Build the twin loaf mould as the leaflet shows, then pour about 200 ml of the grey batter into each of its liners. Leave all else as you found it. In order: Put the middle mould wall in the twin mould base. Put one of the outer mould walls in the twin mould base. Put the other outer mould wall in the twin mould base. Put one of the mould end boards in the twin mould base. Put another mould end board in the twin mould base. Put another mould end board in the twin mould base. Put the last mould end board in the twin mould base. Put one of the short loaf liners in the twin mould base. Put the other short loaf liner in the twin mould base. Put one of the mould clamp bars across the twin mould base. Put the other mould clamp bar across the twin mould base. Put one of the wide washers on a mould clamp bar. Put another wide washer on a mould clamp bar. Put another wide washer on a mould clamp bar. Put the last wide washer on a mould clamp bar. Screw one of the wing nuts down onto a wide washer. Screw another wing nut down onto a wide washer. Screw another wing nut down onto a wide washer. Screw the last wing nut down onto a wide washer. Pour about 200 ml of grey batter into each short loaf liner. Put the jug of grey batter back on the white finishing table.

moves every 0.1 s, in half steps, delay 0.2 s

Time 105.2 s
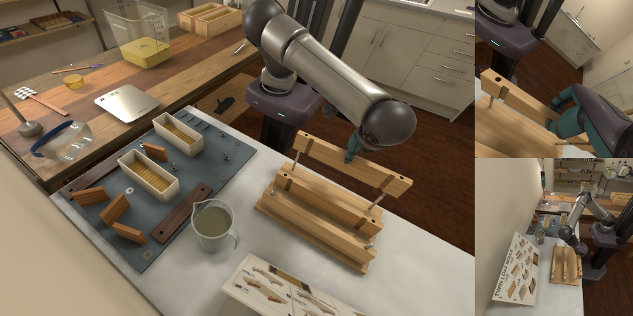C549 R583614353502600502557497582013t515532625i524560625m506560625r490543556l478542551e519551399

R500506504
R500508504
R500508504
R498510504
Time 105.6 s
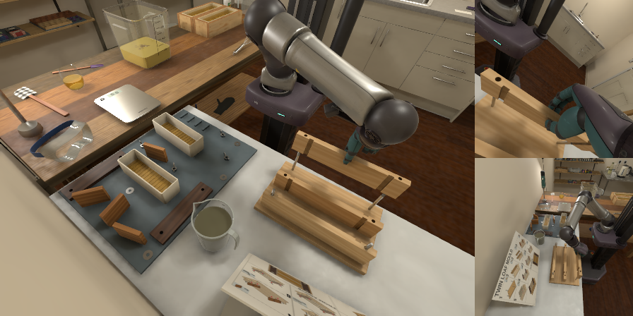C549 R583615353499600501556500583013t515532625i524560625m506560625r490543556l478542551e520550399

R498508504
R499506502
hold
hold
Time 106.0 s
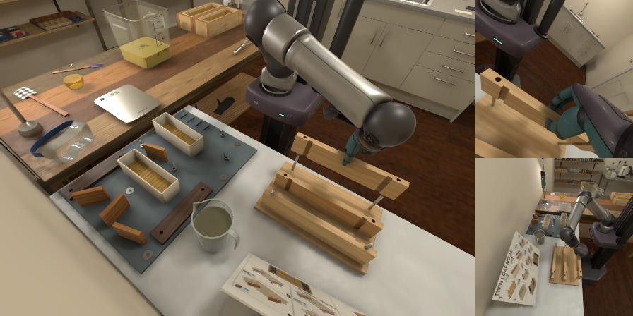C549 R583617354499600501556500583013t515532625i524560625m506560625r490543556l478542551e520551399

hold
R500504504
R501510503498500499500
R499512502
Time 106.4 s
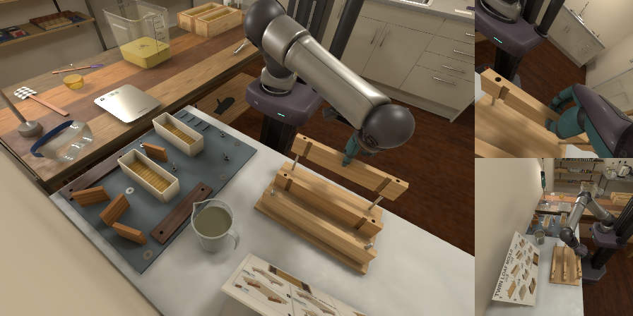C549 R583617353499600500556500583013t515532625i524560625m506560625r490543556l478542551e520551398

R498510499
R497506501
R497504503
R500502506
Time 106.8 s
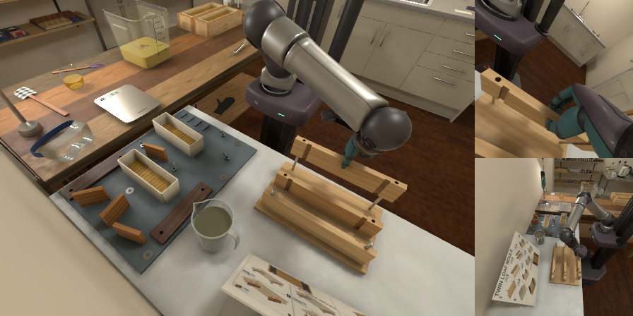C549 R583619353500600500556500583013t515532625i524560625m506560625r490543556l478542551e520551398

R502500510t501516494
R503500508
hold
R499500502
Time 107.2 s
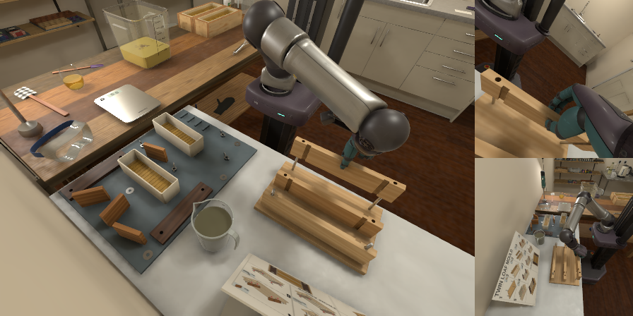C549 R583620354500600500556500583013t515532624i524560625m506560625r490543556l478542551e519551398

hold
R497500501
hold
R499498502
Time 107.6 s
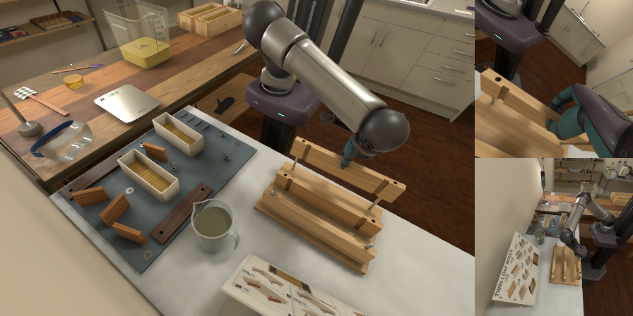C549 R583621354500600500556500583013t515532624i524560625m506560625r490543556l478542551e519551398

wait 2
R499518502
R499540502
R498560504
R498566504
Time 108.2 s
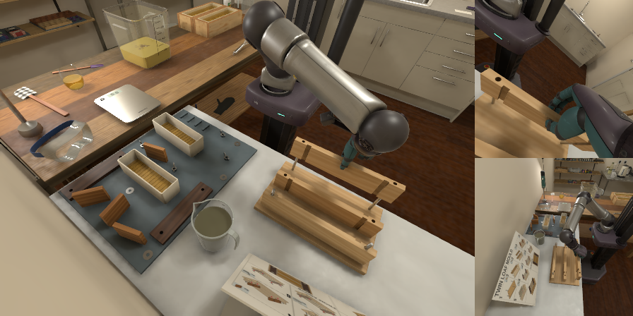C549 R583621353500600500556500583013t515532624i524560625m506560625r490543556l478542551e519552398

R500568504
R500564504
R501552503
R499538502
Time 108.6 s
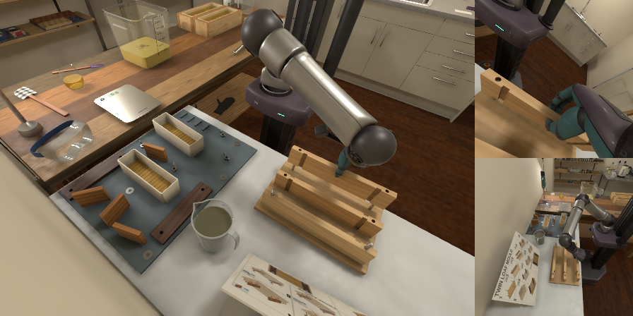C549 R583632353500600500556500583013t515532624i524560625m506560625r490543556l478542551e518557395

R499520502
hold
hold
hold
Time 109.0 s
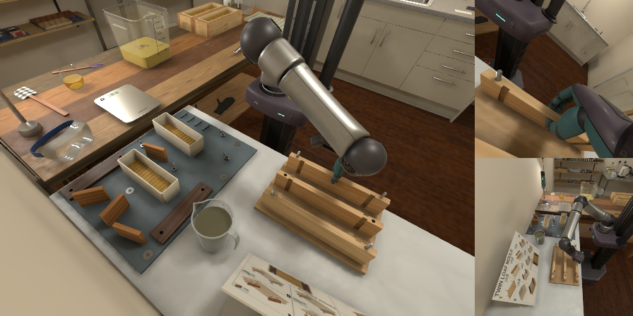C549 R583638353500600500556500583013t515532624i524560625m506560625r490543556l478542551e518559393

R500500504t501512497i499494498m500494497
Rt500504499i500498499m500498499
Rt500499500i500501500m500501500
Rt500497500i500504500m500504500
R499500502t500496500i500505500m500505500
Rt500496500i500506500m500506500r500500503l500498504
Rr500499503l500499503
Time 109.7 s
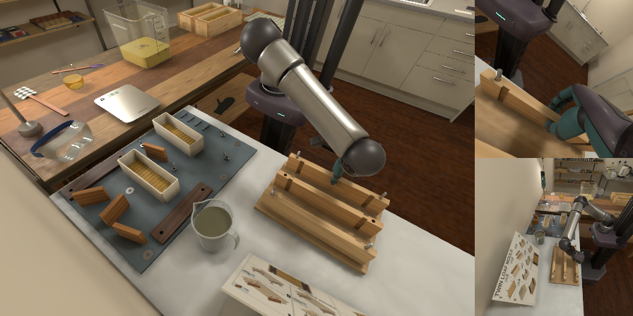C549 R583639354500600500556500583018t515528624i524562625m506562625r490543556l478542551e518559393

Rt500499500r500498507l501498506
Rt500501500r500499504l501499504
Rl500500503
Rr500500502l500500502
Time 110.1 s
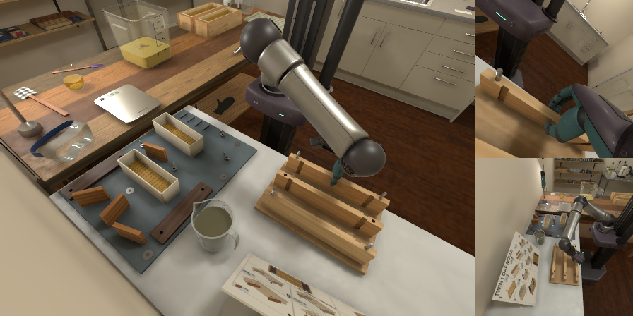C549 R583639353500600500556500583026t515525624i524567625m506567625r490541561l479539556e518559393

hold
Rr500500502
Rr500500502l501500501
hold
R498492504
R498466504
R492434503500502500500
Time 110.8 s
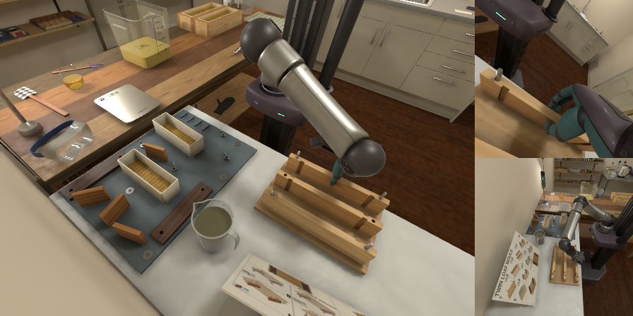C549 R583639353500600500556500583025t515526624i524567625m506567625r490541565l479539559e518559393

R476404501498508499500
R451390499496516498500
R416406498494528498500
R387432496491540496500
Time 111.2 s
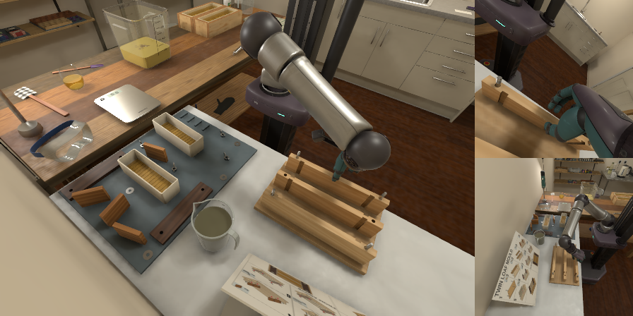C549 R581629353500600499558501582025t515526624i524567625m506567625r490541565l479539559e517553398

R364462493491548496500
R353482493489552495500
R350492491489552495500
R350496491489554495500
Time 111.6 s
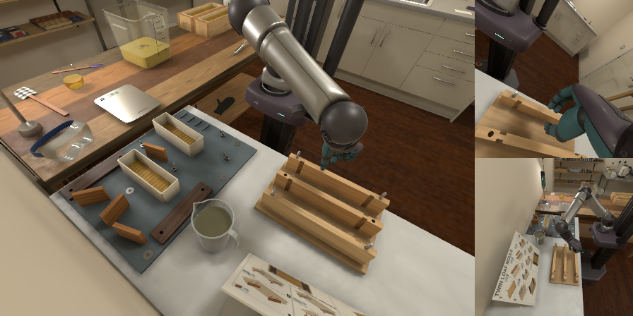C549 R564619352501600495574503568025t515526624i524567625m506567625r490541565l479539559e506546412

R347498493489554495500
R347500493489554495500
R347500493489554495500
R349500493489554495500
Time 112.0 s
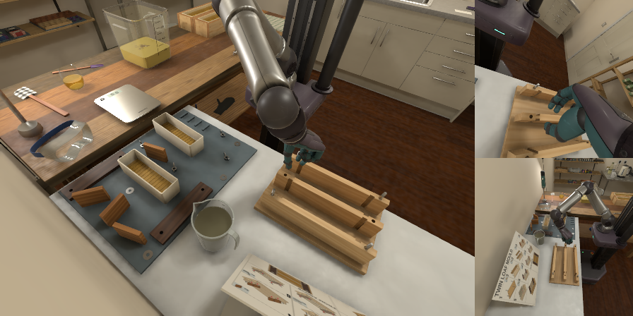C549 R540618350502599489590504544025t515526624i524567625m506567625r490541565l479539559e497544425

R348498491489554495500
R348498491489554495500
R348500491489552495500
R350500491488552497500
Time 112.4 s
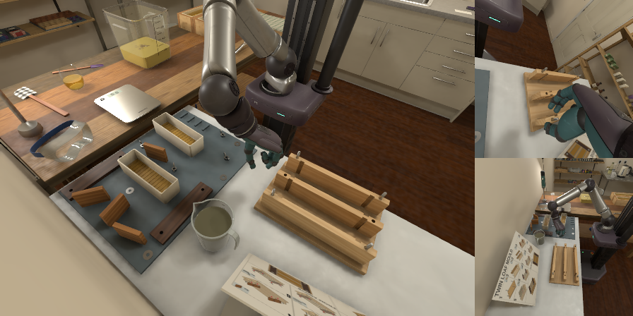C549 R517618348500598483599502515025t515526624i524567625m506567625r490541565l479539559e491544435

R350500491487554499500
R350500491488554504500
R352498492489554506500
R352498490491554507500
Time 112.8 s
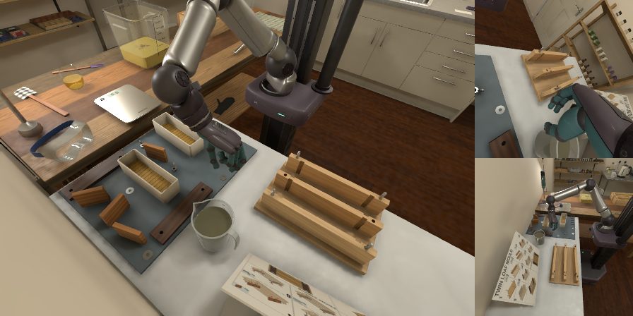C549 R493618346496597477599501487025t515526624i524567625m506567625r490541565l479539559e486546441

R352498490491554507500
R352500490490554509500
R353500489490554509500
R353498489490554509500
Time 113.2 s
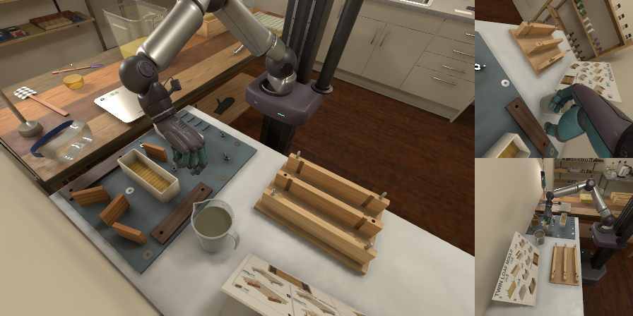C549 R469618344486596475591502458025t515526624i524567625m506567625r490541565l479539559e483548444

R353498489490554509500
R353498489490554509500
R353498489490554509500
R354500487490554509500
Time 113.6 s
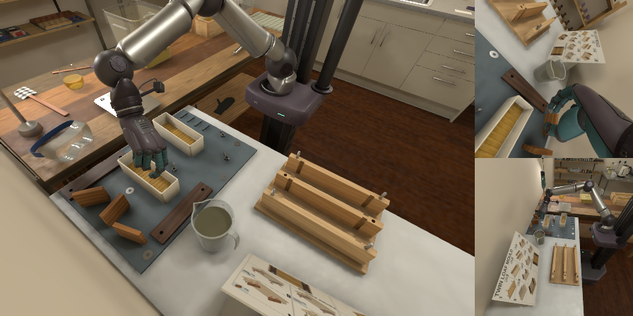C549 R448618342476594475577503437025t515526624i524567625m506567625r490541565l479539559e481551443

R354502487489554511500
R358512486489552511500
R379538489490544509500
R405564493493534506500
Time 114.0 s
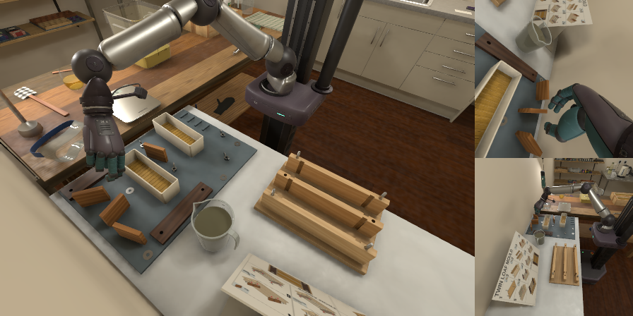C549 R422619339464591480552502415025t515526624i524567625m506567625r490541565l479539559e478558438

R441580495496522505500
R468578498
R487556499
R497532501
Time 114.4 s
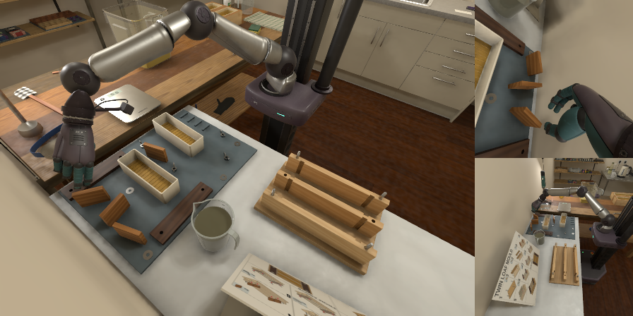C549 R407628338459590484536500407025t515526624i524567625m506567625r490541565l479539559e475566434

hold
hold
hold
hold
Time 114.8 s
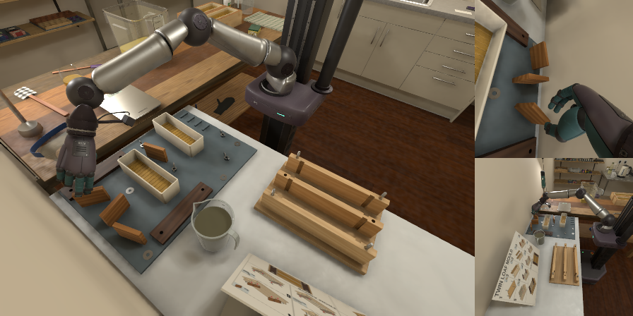C549 R405634338458589484535500406025t515526624i524567625m506567625r490541565l479539559e474568434

hold
hold
R504498502
R504498500
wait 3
